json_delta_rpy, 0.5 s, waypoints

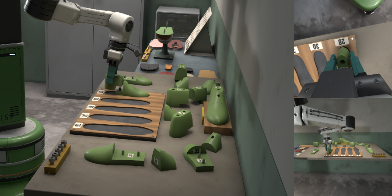R 642 151 69, -10 -13 -99, -71 71 -3, 40. Base. Camera 2083 -869 566, -73 61 -31, 63 78 5

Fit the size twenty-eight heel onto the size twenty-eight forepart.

{"arm": {"position": {"x": 3.4, "y": 3.1, "z": -24.3}, "rotation": {"roll": 0.1, "pitch": -0.1, "yaw": -0.1}, "grip": 0.01}}
